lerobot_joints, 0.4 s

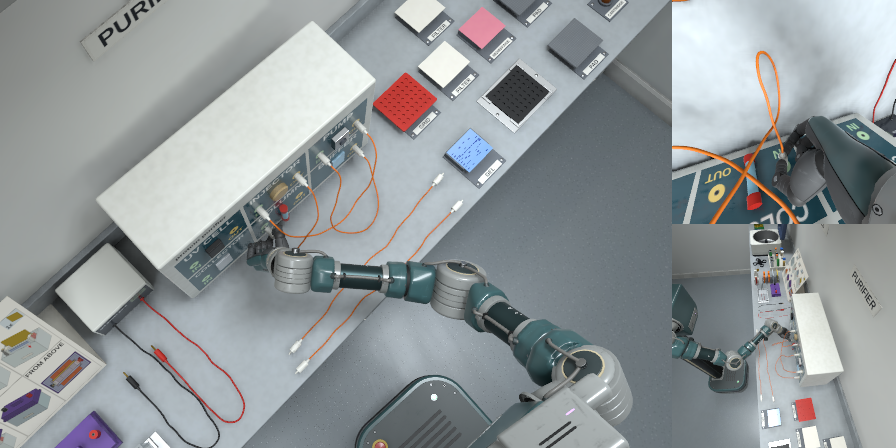R joints 44 5 -52 72 10 -73 -83, 674 8 67, 79 -46 -42, -7 60 -79, 2, tips 19 34 107, 19 58 109, 6 45 62, -10 43 56, -22 42 51. Torso joints 795. Base. Camera 292 161 1483, 20 -19 -96, -66 -76 1
{"j1.pos": 44.4, "j2.pos": 4.9, "j3.pos": -51.8, "j4.pos": 71.7, "j5.pos": 10.0, "j6.pos": -73.4, "j7.pos": -82.6, "grip.pos": 2, "thumb_x.pos": 19.3, "thumb_y.pos": 34.1, "thumb_z.pos": 106.8, "index_x.pos": 18.6, "index_y.pos": 57.7, "index_z.pos": 108.8, "middle_x.pos": 6.3, "middle_y.pos": 44.9, "middle_z.pos": 62.4, "ring_x.pos": -10.1, "ring_y.pos": 43.1, "ring_z.pos": 55.9, "little_x.pos": -21.9, "little_y.pos": 41.9, "little_z.pos": 50.6, "t1.pos": 794.7, "forward.pos": 0.0, "left.pos": 0.0, "turn_left.pos": 0.0}

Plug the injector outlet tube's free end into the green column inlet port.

{"j1.pos": 45.3, "j2.pos": 4.4, "j3.pos": -51.6, "j4.pos": 69.8, "j5.pos": 10.4, "j6.pos": -72.5, "j7.pos": -83.2, "grip.pos": 0, "thumb_x.pos": 21.5, "thumb_y.pos": 59.0, "thumb_z.pos": 89.6, "index_x.pos": 24.2, "index_y.pos": 32.7, "index_z.pos": 87.9, "middle_x.pos": 6.3, "middle_y.pos": 44.9, "middle_z.pos": 62.4, "ring_x.pos": -10.5, "ring_y.pos": 42.9, "ring_z.pos": 56.5, "little_x.pos": -21.5, "little_y.pos": 41.9, "little_z.pos": 50.6, "t1.pos": 794.7, "forward.pos": 0.0, "left.pos": 0.0, "turn_left.pos": 0.0}
